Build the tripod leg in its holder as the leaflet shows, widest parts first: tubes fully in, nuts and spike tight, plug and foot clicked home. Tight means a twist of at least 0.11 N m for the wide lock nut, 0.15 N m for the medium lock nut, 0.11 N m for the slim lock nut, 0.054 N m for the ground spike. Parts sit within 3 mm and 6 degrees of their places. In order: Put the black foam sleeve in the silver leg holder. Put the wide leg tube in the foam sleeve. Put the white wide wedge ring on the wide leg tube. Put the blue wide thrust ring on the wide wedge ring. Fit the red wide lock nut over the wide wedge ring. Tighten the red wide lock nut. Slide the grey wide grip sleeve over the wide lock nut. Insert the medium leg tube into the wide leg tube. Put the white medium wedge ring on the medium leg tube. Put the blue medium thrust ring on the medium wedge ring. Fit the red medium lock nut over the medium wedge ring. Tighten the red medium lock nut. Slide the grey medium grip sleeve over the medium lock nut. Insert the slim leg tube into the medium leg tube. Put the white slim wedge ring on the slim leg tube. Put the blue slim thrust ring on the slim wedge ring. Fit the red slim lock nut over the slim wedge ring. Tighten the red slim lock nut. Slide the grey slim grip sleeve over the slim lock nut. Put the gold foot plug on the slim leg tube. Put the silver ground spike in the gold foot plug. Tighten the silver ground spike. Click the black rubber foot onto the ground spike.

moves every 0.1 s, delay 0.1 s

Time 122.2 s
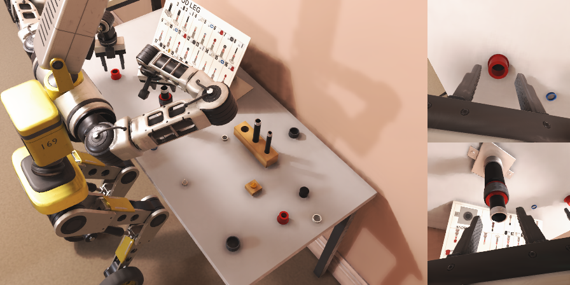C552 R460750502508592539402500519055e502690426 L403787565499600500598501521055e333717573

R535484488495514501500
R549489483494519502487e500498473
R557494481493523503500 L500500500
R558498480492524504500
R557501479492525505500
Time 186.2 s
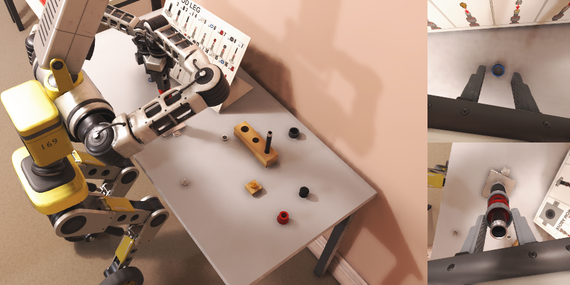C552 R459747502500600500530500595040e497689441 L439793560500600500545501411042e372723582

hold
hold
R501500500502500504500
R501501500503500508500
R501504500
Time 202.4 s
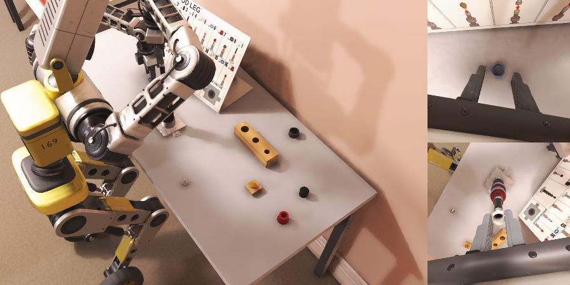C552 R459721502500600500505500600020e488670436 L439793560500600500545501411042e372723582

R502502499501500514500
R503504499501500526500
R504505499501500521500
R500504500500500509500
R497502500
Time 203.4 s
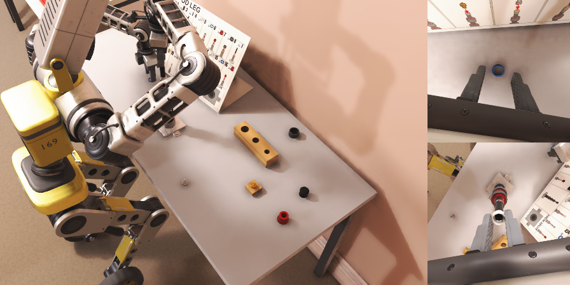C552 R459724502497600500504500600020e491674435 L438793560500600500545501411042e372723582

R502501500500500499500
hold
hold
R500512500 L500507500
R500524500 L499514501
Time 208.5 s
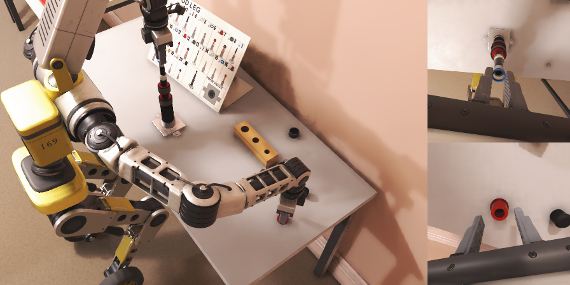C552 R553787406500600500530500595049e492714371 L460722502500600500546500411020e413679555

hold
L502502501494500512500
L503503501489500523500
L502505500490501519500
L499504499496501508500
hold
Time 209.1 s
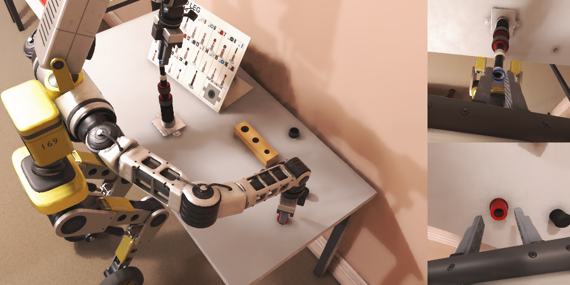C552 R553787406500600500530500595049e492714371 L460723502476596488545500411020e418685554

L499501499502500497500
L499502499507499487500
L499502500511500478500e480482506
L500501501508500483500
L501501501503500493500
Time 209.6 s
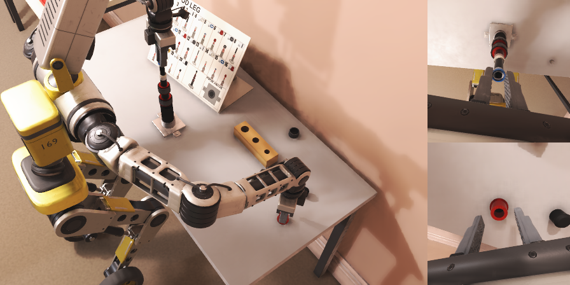C552 R552787406500600500530500595049e492714371 L460724502497600499545501411020e414681555

hold
hold
hold
R500508500 L500511500
R501515501 L500521500
R501518501 L500524500
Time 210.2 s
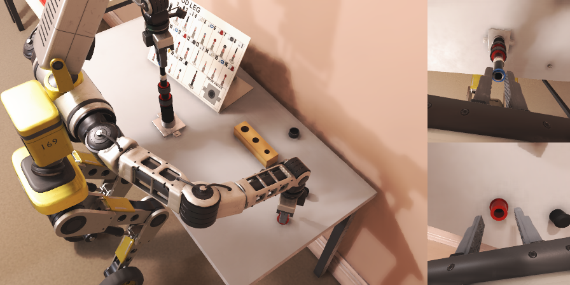C552 R553788406500600501530499595049e492714371 L460726502499600500545501411020e413681556

R500517500 L500521500
R499511499 L500514500500500499500
R500505500500500500460 L500506500500500499514
R500501500500500500460
R500500500500500500460
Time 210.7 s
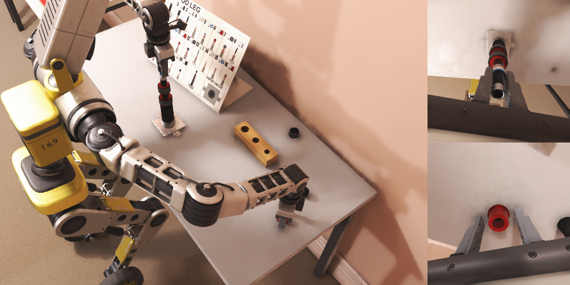C552 R553795406500600500530500595040e493716373 L460735502500600500545500411022e414685558

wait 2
L500500500
R500497500 L500498500
R499483501500497500500 L500489500
R498466502500492500500 L500478500
R495451506500488500500 L499470500
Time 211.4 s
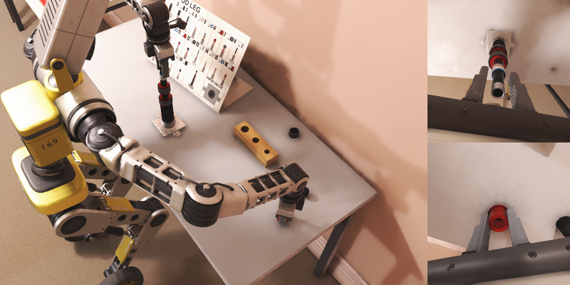C552 R552792406500600500528500596028e493715372 L460733502500600500545500411034e414684557

R490443510499484500500e493487492 L501469501500498500500e496484493
R484441516499482500500 L506480507500488501500
R480444521500481501500 L512494515500475501500
R476448525500480501500 L515509523500461501500
R472451529500479501500 L515518526498451502500
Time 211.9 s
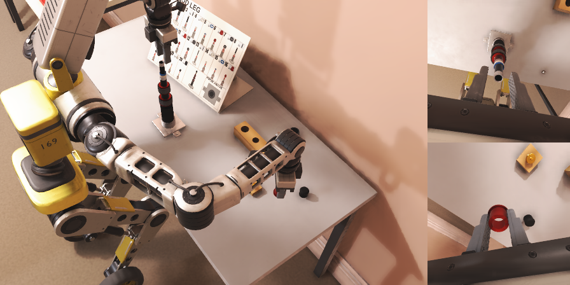C552 R546763413501600500499500600028e489710368 L462722505499600500561501421034e412678555

R468454533500479501500 L509522522487451506500e489514519
R466458536500478501500 L504522515474455508500e481525530
R464461538500478500500 L500521510465458505500
R463464539500478500500e508479518 L498520506461461501510
R462466540500477501500e507476519 L495518504459465495500
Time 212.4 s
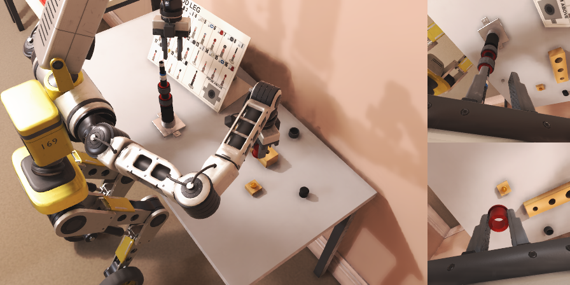C552 R529739431501600500460500592028e491704372 L467733515499594465600499496034e404689568

R462469540500477501500 L492516503458470490500e432552532
R465475536500480501500 L487513500460481487500e436551520
R468479532500483501500e505489513 L483511497462493485500e449553509
R469481531500483500500e505481525 L482510495464498484500
R466480537500481500500e504476531 L482508491467499485500
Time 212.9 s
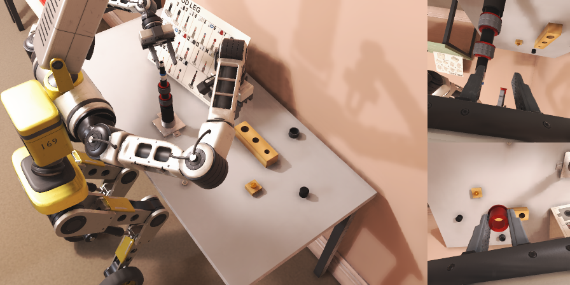C552 R510723450500600500428500570028e495692384 L461741516536542417592500540044e372717582

R461477542500479500500e503475537 L485505487472500487500
R459479543500478501500e501476541 L496503482484500492500
R458481543500479501500e499477544 L506501479
R458482544501479501500e496478546 L509500477
R457485544501480500500e492480548 L509500477
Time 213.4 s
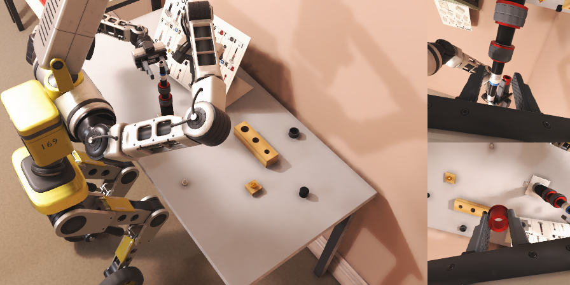C552 R489712472500600500407500537028e496679404 L457743508541500409591499541044e366734580

R457488545500481500500e489483550 L509500479
R457493544500482500500e486487550 L508500483
R460501542501483501500e486492546 L504500491
R466509535501486501500e488498538 L501500497500500500460
R479517522501490500500e496504524 L501500499500500500460
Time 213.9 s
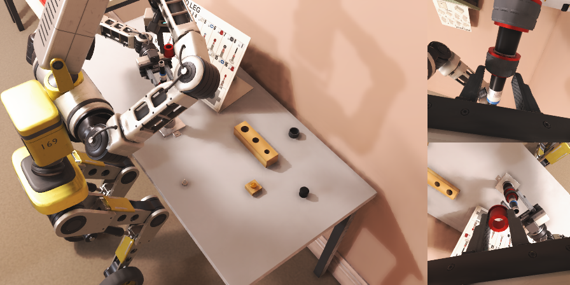C552 R465707496500600499400500502028e489671431 L461743499541500409591499541044e374736579

R491520510501494500500e502507511 L501500499500500500468
R498514502
R500506500500500500500 L500500500
hold
hold
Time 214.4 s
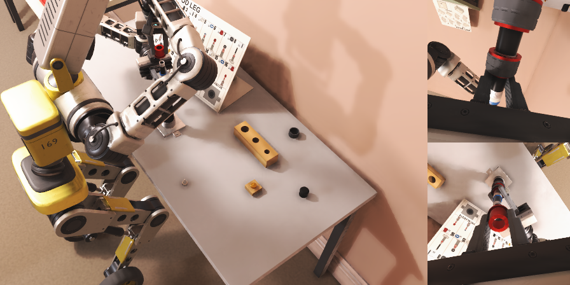C552 R459714502500600500400500492028e489673438 L461743498541500409591499541020e374736579

R501505499
R501512499
R501515499
R501515499
R501514499
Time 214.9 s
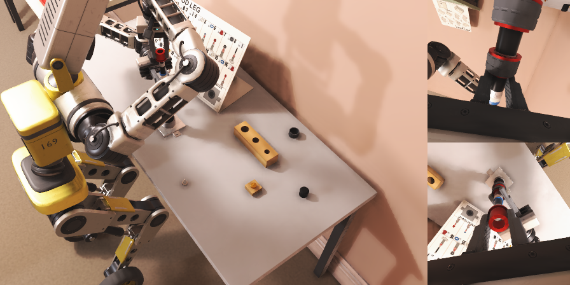C552 R460718502500600500400500492028e490674437 L461743498541500409591499541020e374736579

R500513500
R499512500
R500511500
R500511500e501501499
R500510500
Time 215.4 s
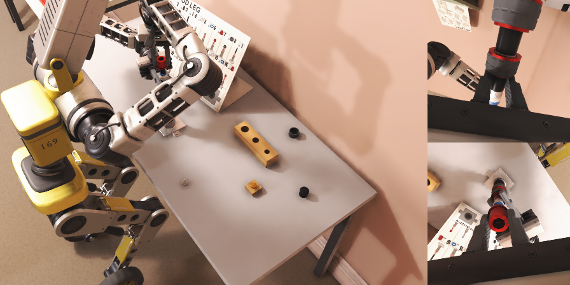C552 R460725502500600500400500492028e492677438 L461743498541500409591499541020e374736579

R500506500
hold
hold
hold
R500509500
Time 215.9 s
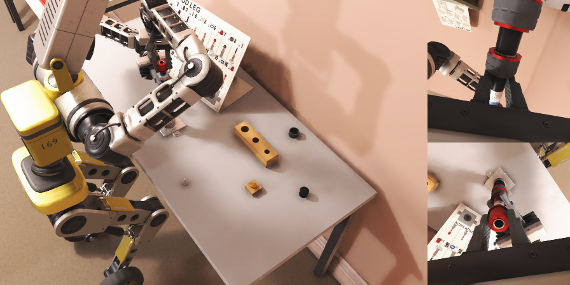C552 R460728502500600500400500492028e493677438 L461743498541500409591499541020e374736579

R500518500
R500521500
R500519500
R500512500
R500505500500503500500
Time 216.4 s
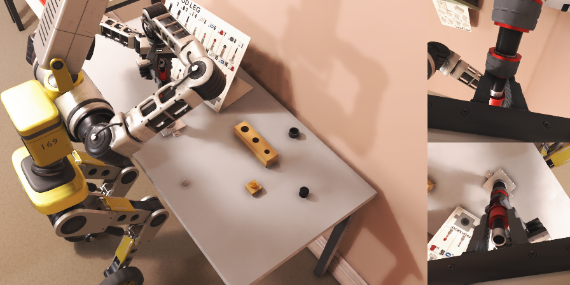C552 R460737502500600500400500492028e494681439 L461743498541500409591499541020e374736579

R500501499500517500500
R500501500500533500500e494489497
R500501500500546500500
R500501500500554500500e490483497
R500501500500557500500
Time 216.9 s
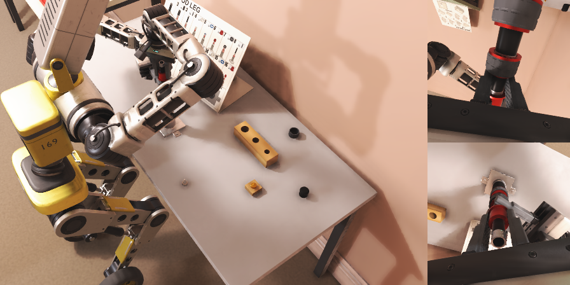C552 R460737502500600500411500545028e493678438 L461744498541500409591499541020e374736579

R499501500500558500500
R499501500500558500500e486482499
R499501501500558500500
R500501501500558500500e483482500
R500501501500558500500
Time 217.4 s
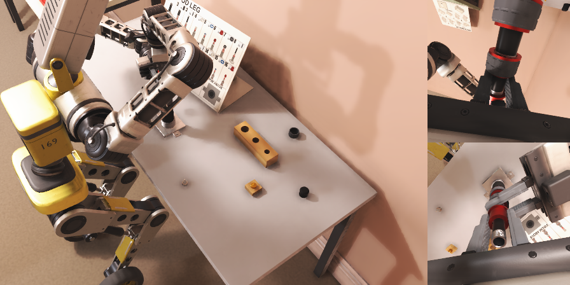C552 R459737502500600500498500600028e486669436 L461744498541500409591499541020e374736579

R500501501500558500500e480482501
R500501501500558500500
R500502501500558500500
R500502501500558500500e476483503
R500501501500558500500
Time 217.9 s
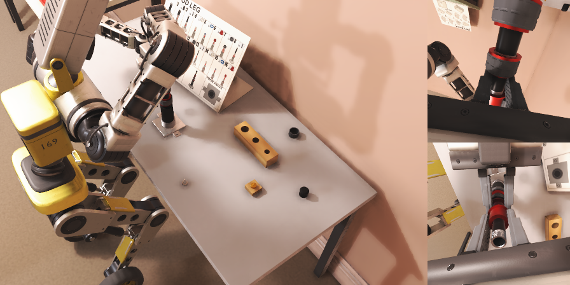C552 R460737502500600500588500548028e476659436 L461744499541500409591500541020e374736579

R500501501500558500500e483490503
R501502501500558500500e493497502
R501502501500558500500e498500502
R501501500500558500500e500501501
R501502500500558500500e501501501
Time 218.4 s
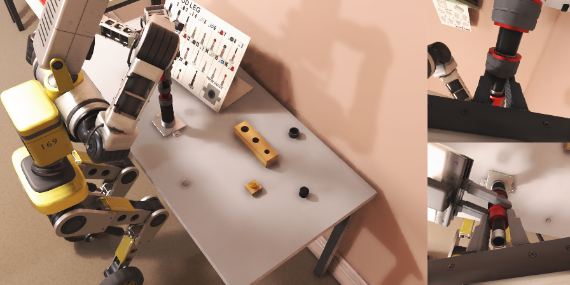C552 R460738502500600500583500444028e469654436 L461744499541500409591500541020e374736579

R501502500500558500500e501501501
R501502500500556500500e501501501
R501502500500545500500e501501501
R501502500500531500510e503502501
R501501500500516500500
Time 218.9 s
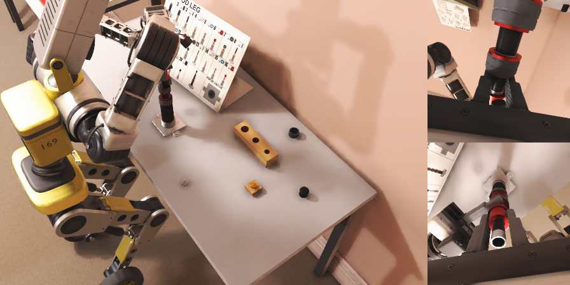C552 R460738502500600500502500400028e469654436 L461744499541500409591500541020e374736579

R501501500500505500500
hold
R500500500500497500500
R500500500500483500500
R500500500500467500500
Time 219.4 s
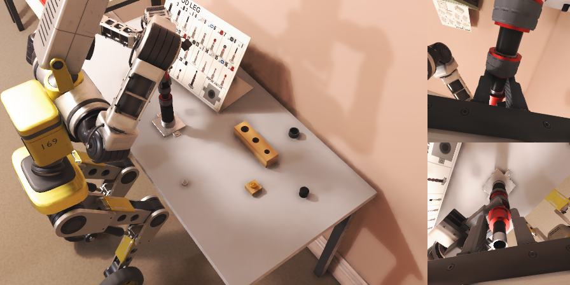C552 R460738502500600500497500400038e470655436 L461743498541500409591499541020e374736579

R500500501500454500500
R500500501500446500500
R500500501500443500500
R500499501500442500500
R500499500500442500500e517517502
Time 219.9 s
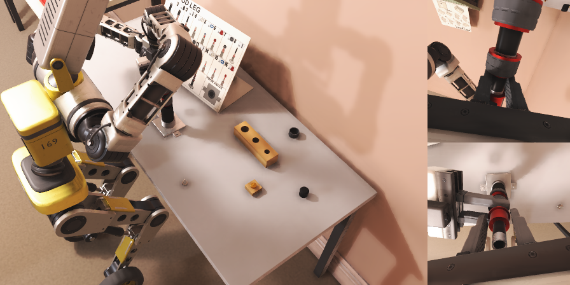C552 R460738502500600500572500430038e480663436 L461743498541500409591499541020e374736579

R499500500500442500500
R499500500500442500500
R499501500500442500500e513517503
R499500500500442500500
R500500500500442500500
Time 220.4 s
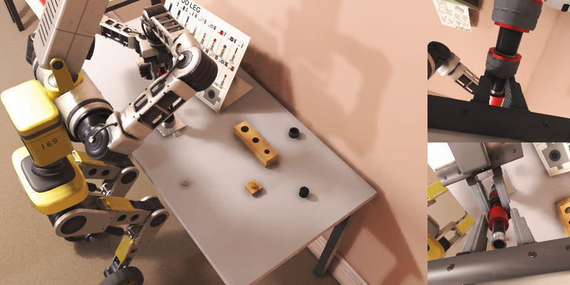C552 R460738502500600500591500542038e489672437 L461743498541500409591499541020e374736579

R500500500500443500500e509515503
R500500500500443500500
R499500500500442500500
R500500500500442500500e507515504
R500500499500442500500
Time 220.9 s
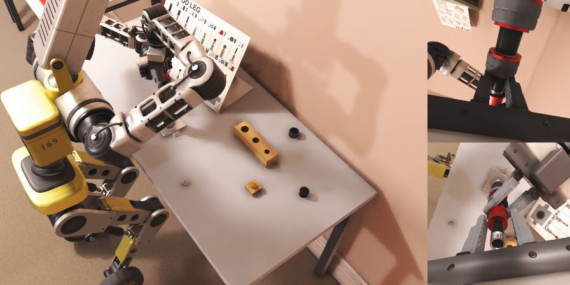C552 R459738502500600500505500600038e494681439 L461743498541500409591499541020e374736579

R500500499500442500500
R500500499500442500500e505513504
R500500500499442500500
R500500500500442500500
R500500500500444500500e503512504
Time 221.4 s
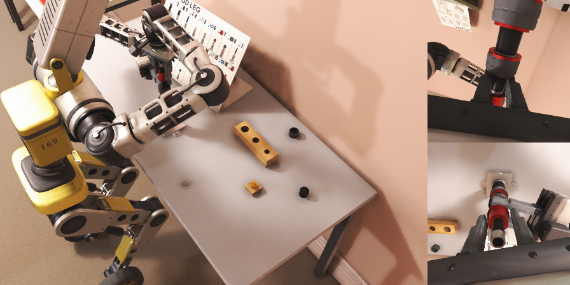C552 R459737502500600500414500551038e498689441 L461743498541500409591499541020e374736579

R501500500500455500500
R500500500500469500463
R500500500500483500500
hold
hold
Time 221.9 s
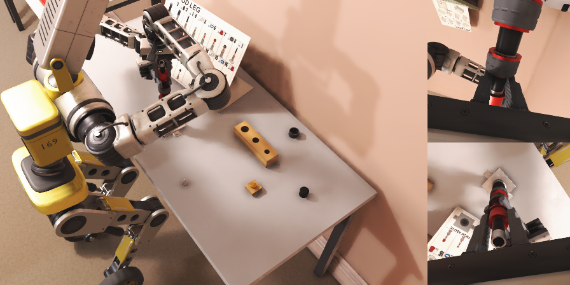C552 R460737502499600500400499492028e499694442 L461743498541500409591499541020e374736579

hold
hold
R500500500500517499500
R500500500500535500500
R500500500500547500500e497487496
R500500500500554500500
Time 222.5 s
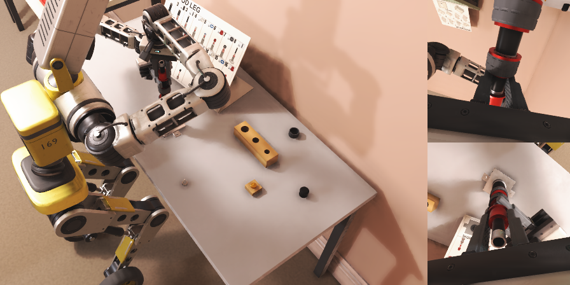C552 R460737502500600500402500517028e499693442 L461743498541500409591499541020e374736579

R500500500500557500500
R500500500500558500500e494485496
R500500500500558500500
R500500500500558500500
R500500500500558500500e493484497
